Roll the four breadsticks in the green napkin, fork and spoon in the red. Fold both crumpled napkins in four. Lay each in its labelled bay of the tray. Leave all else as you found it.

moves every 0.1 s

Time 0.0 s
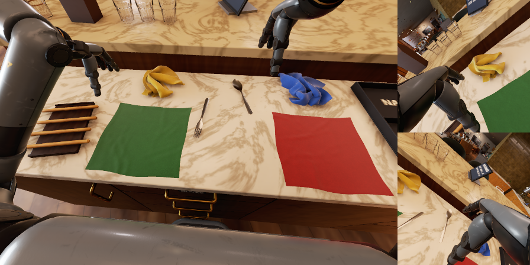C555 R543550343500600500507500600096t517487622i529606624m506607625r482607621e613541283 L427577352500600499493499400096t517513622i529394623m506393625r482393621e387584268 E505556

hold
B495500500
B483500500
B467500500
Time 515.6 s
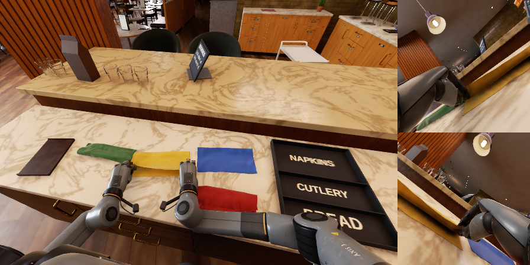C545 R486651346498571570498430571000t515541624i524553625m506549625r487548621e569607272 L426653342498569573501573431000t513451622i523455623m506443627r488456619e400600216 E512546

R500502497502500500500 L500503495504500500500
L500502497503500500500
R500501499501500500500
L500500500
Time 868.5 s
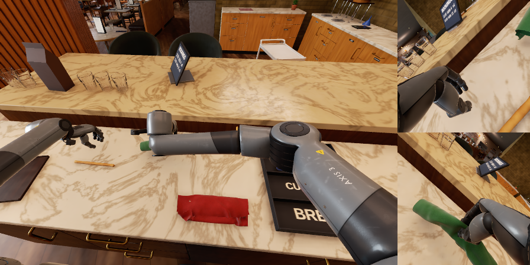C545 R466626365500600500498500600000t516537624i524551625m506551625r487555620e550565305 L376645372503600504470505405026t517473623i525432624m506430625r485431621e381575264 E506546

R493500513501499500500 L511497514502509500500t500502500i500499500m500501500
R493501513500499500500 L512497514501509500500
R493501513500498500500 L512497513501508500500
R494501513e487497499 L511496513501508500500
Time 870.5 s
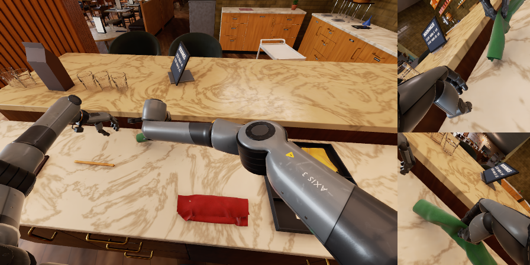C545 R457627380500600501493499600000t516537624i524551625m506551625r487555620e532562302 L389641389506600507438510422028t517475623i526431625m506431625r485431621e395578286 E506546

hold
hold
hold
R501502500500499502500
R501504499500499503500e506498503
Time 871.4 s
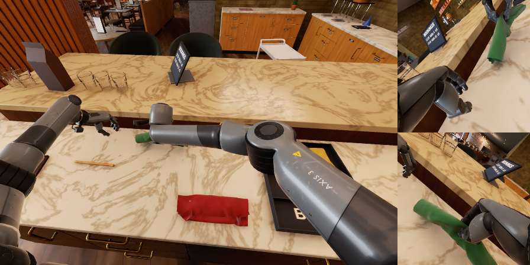C545 R457631380489599500492499600000t516537624i524551625m506551625r487555620e537563304 L389641389506600507438510422028t517475623i526431625m506431625r485431621e395578286 E506546

R500510495500500505500
R501510495500500504500
R500510495
R500510495
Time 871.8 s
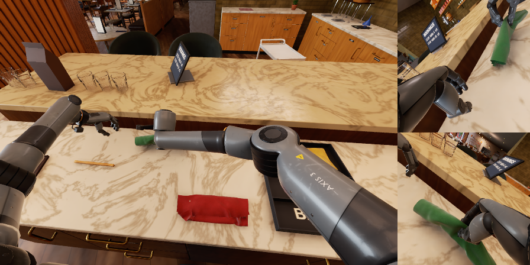C545 R457635378485599500492499600000t516537624i524551625m506551625r487555620e540567304 L389641389506600507438510422028t517475623i526431625m506431625r485431621e395578286 E506546

R499510493500500499500
R499510491500500498500
R499510490500501498500
R499510490500501498500
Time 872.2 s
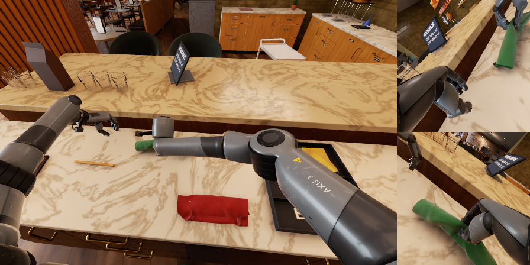C545 R457640374487599500493499600000t516537624i524551625m506551625r487555620e540569303 L389641389506600507438510422028t517475623i526431625m506431625r485431621e395578286 E506546

R499510490500501497500e496501499
R499510490500501497500
R499509491500501497500
R499509492500501497500
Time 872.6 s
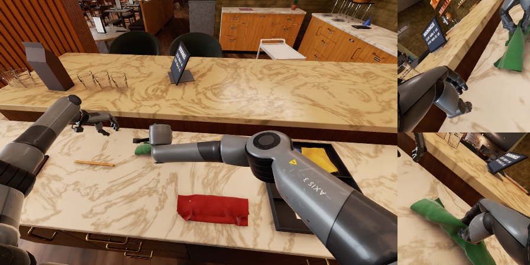C545 R456644370492600500495499600000t516537624i524551625m506551625r487555620e539570302 L389641389506600507438510422028t517475623i526431625m506431625r485431621e395578286 E506546

R499508493
R499507493500501497500
R500507494500501497500
R499508494500501497500
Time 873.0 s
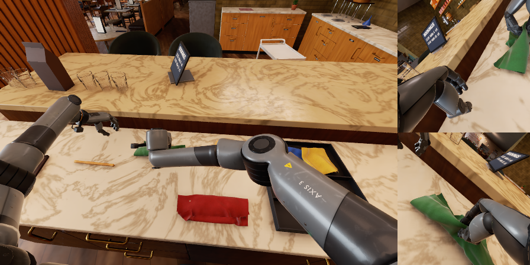C545 R456648367496600501496499600000t516537624i524551625m506551625r487555620e536571301 L389641389506600507438510422028t517475623i526431625m506431625r485431621e394578286 E506546

R499507495500501497500
R499506496500501497500
R500505497
R499504497500500498500
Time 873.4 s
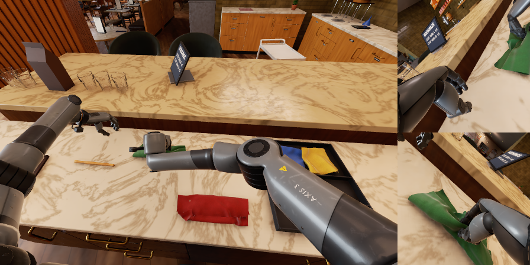C545 R456650366499600501497499600000t516537624i524551625m506552625r487555620e534573300 L389641389506600507438510422028t517475623i526431625m506431625r485431621e395578286 E506546

R500502499
hold
hold
hold
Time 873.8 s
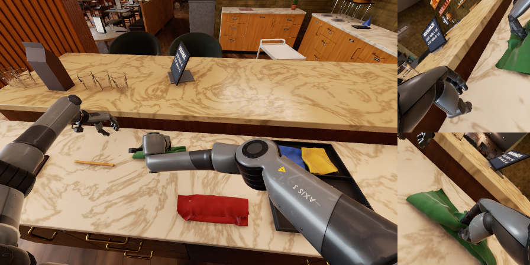C545 R456650366500600501497499600000t516537624i524551625m506551625r487555620e533573300 L389641389506600507438510422028t517475623i526431625m506431625r485431621e395578286 E506546

hold
Rt503519493i499488496m500495498r500501500
Rt502509496i500498498m500503499r499506501
Rt501494499i501512501m500514500r499512501
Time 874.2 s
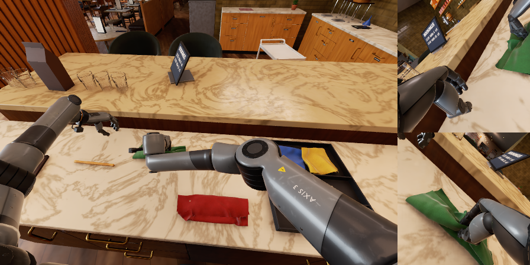C545 R456650366500600501497499600000t516536623i524550625m506553624r486558620e533573299 L389641389506600507438510422028t517475623i526431625m506431625r485431621e394578286 E506546

Rt501488500i501515500r499513501
Rt501485501i502519500m500513500r499510501
Rt500490501i502516499m500508500
Rt500497500i501507499r500502500
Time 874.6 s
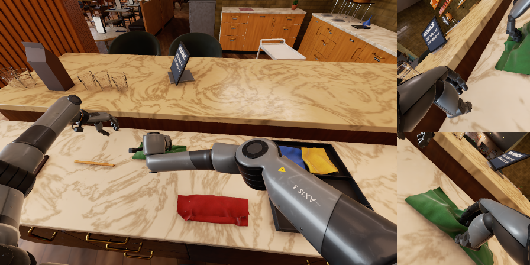C545 R456650366500600501497499600030t517523624i526571625m506569624r485570621e533573299 L389641389506600507438510422028t517475623i526431625m506431625r485431621e395578286 E506546

hold
Ri500498500
hold
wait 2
R500496500
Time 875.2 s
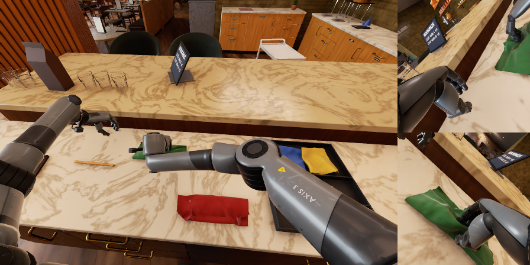C545 R456650365500600501497499600030t517524623i526570625m506570624r485570621e533573299 L389641389506600507438510422028t517475623i526431625m506431625r485431621e395578286 E506546

R500492500
R501487500
R501484499
R501483500e505488505
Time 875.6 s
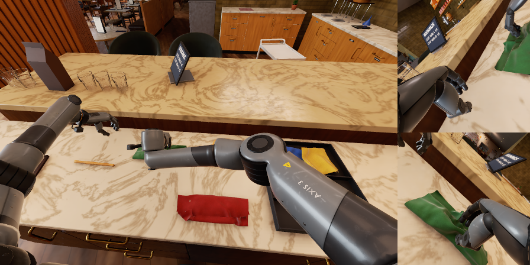C545 R456645365500600501497499600030t517524623i526570625m506570624r485570621e535571301 L389641389506600507438510422028t517475623i526431625m506431625r485431621e394578286 E506546

R501484500
R501487500
R501491499 L500500500
R504493501500501500500
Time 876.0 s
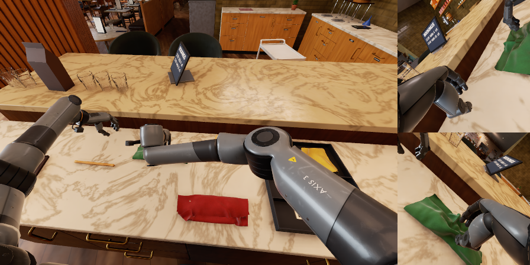C545 R457640365500600501497499600030t517524623i526570625m506570624r485570621e537567303 L389641389506600507438510422028t517475623i526431625m506431625r485431621e395578286 E506546

R507495502
R510497503
R514497505500501500500
R518498506
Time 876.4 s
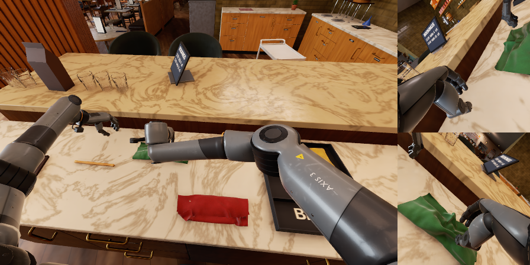C545 R461638367500600501498499600030t517524623i526570625m506570624r485570621e541566304 L389641389506600507438510422028t517475623i526431625m506431625r485431621e395578286 E506546

R522498508500501500500
R525498509500501500500e520495504
R527498510500502500500e520494504
R527499511500502500500e520496502
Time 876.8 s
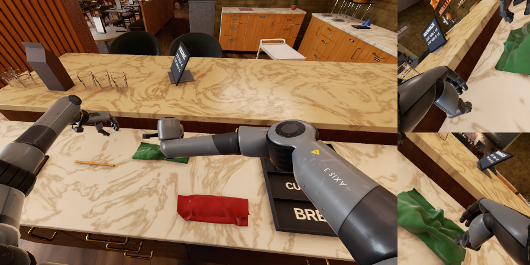C545 R472637372500600501501499600030t517524623i526570625m506570624r485570621e549564306 L389641389506600507438510422028t517475623i526431625m506431625r485431621e395578286 E506546

R525499510500502500500e518498501
R521499507e515498501
R515500505e512497500
R508501503
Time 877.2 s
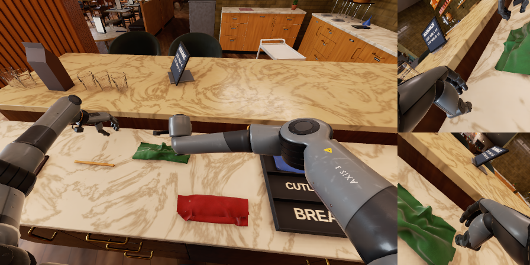C545 R480637375500600502502498600030t517524623i526570625m506570624r485570621e556563306 L389641389506600507438510422028t517475623i526431625m506431625r485431621e395578286 E506546

hold
hold
hold
R500499500500501500500t500503500i500498500m500498500r500497500 L505500500500498500500t500498500i500502500m500503500r500502500
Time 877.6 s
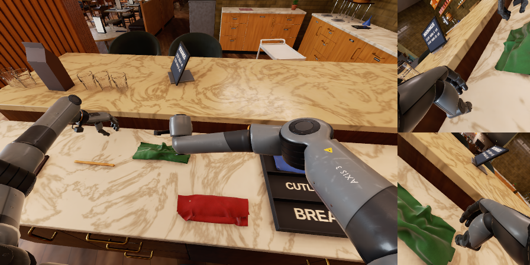C545 R480637375500600501502499600030t517524623i526570625m506570624r485570621e557563306 L389641389506600507438510422028t517475623i526431625m506431625r485431621e395578286 E506546

R500499502i500499500m500499500 L512499499500495500500i500501500m500501500
R499500503501501500500t500509498i500495499m500498499 L520499497500493501500t500494499i500503499m500502499r500502500
R498501503t500501500i500499500m500499500 L526500496499491501500t500501500i500499500m500501500e486499482
R498501503500501500500t500506499i500496500m500498500 L529501496499489500500t500498500i500502500
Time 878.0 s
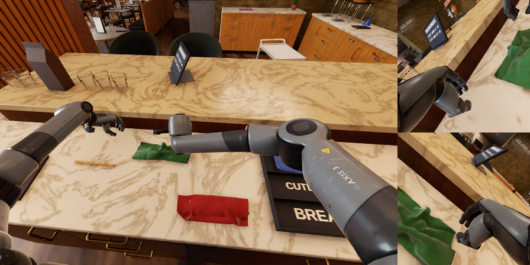C545 R480637376500600502504498600022t517529623i525567624m506568624r486567621e555564306 L398641388504600506448508415023t517472623i525433624m506433624r486433621e390578280 E506546

R498501504500501500500t500497501i500500501m500499501 L529500496499489500500t500501501i500500501
R498502504500501500500t500502500i500498500m500499500 L529501496499489500500t500499500
R499503504501502500500t500497501i500501500 L528501496499490500500t500494499i500503499m500502499
R499503504 L526502496499490500500t500501500i500501500m500500501
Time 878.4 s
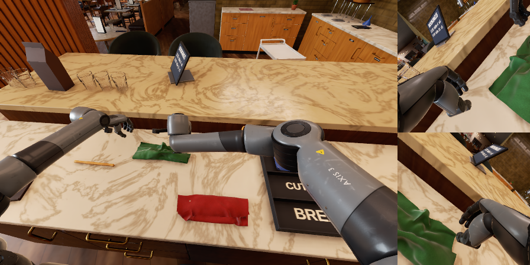C545 R479638378500600503506497600021t517529623i525566625m506567624r486567621e553565306 L410641386503600505462506408019t517470623i525435624m506434624r486433621e387578275 E506546

R499504503500501500500 L523501497499491500500m500499500
R499504503 L521502497499491500500
R499504503t500499500 L520501498500492500500i500499500
R499504502 L518502498500492500500
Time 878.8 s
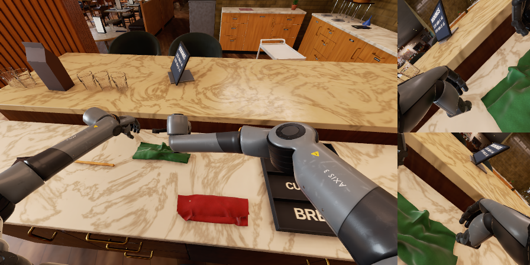C545 R478640379500600502506498600023t517527624i525566625m506567624r486567621e550566305 L419642385502600505474505404023t517473623i525434625m506433624r486433621e388582274 E506546

R499505502501501500500 L515503497499493500500
R499505502 L513504497499494500500m500501500
R499505502 L511504498500494501500
R499507502 L509507498500494500500
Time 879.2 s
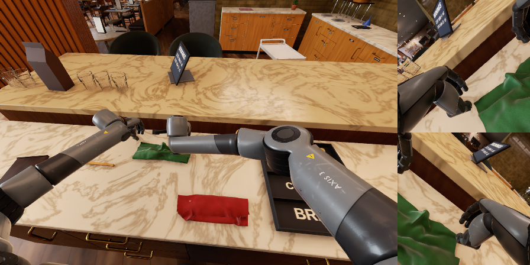C545 R478642380500600503507497600023t517527624i525566625m506567624r486567621e548568305 L425644384501600504484504401023t517473623i525433625m506434624r486433621e391586274 E506546

R499510501 L509510498500494500500
R499512501 L507512498500494500500
R499513501 L506513498500495500500
R499512501 L504513499
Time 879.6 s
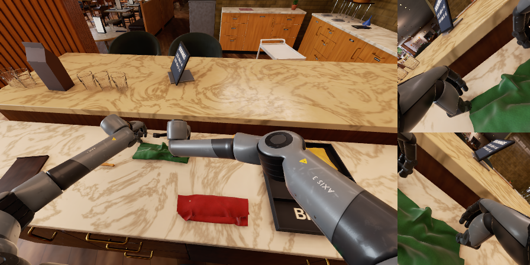C545 R478648381500600503507497600023t517527624i525566625m506567624r486567621e546571303 L427649384501600504492504400023t517473623i525433625m506434624r486433621e393590273 E506546

R500510501 L502511500500499500500
R500509500 L502508500500499500500
R500508500 L501507500
R500506500 L500506500
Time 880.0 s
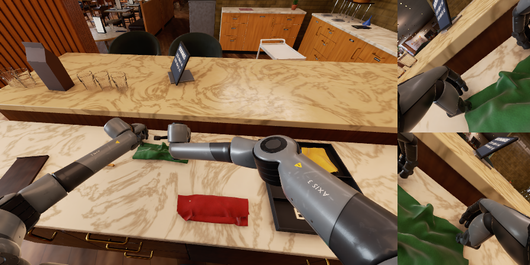C545 R478652381500600503507497600023t517527624i525566625m506567624r486567621e544573302 L428653384501600504493504400023t517473623i525433625m506434624r486433621e395592274 E506546

R500505499 L500506500
R500505499 L500505499
R500504500 L500504499
R501503500 L500502500
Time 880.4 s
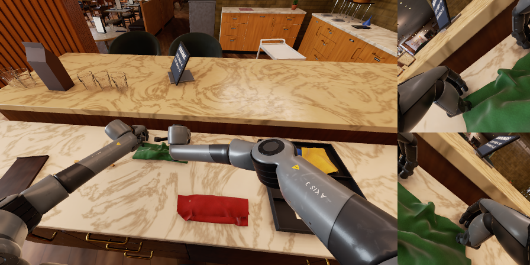C545 R478653381500600503507497600023t517527624i525566625m506567624r486567621e543575301 L428655384501600504493504400023t517473623i525433625m506434624r486433621e396593273 E506546

L500501500
hold
R500500500
L500500500
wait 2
R500501500
hold
R500501499
R500502499 L500501500
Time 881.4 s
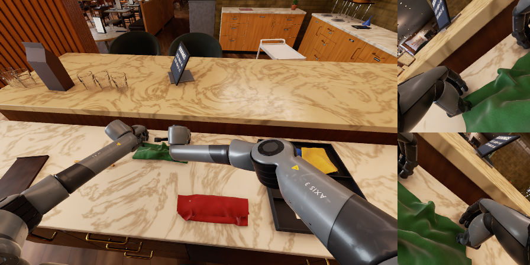C545 R478654381500600503507497600023t517527624i525566625m506567624r486567621e543575301 L428655384501600504493504400023t517473623i525433625m506434624r486433621e396593274 E506546

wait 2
L500500500
hold
Rt500499500
L500500500
R500502500t500502500i500497500m500498500r500497500 Lt500498500i500503500m500502500r500503500
Rt500504500i500495500m500496500r500495500 Lt500496500i500505500m500505500r500505500
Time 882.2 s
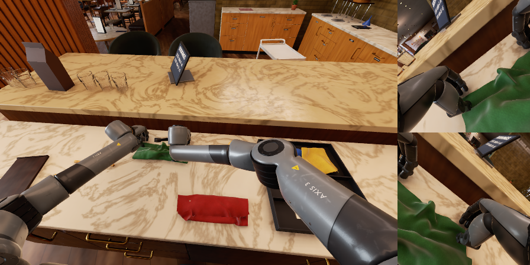C545 R478654381500600503507497600022t517528623i525566625m506566624r486567621e543575301 L428655384501600504493504400022t517473623i525434625m506434624r486434621e396593273 E506546

Rm500496500 Lt500496500
Rt500504500i500495500m500496500r500495500 Lt500496500i500505500m500505500r500505500
Rt500504500i500495500m500496500r500495500 Lt500496500i500505500m500505500r500505500
Rt500504500i500495500m500496500r500495500 Li500505500m500505500r500505500
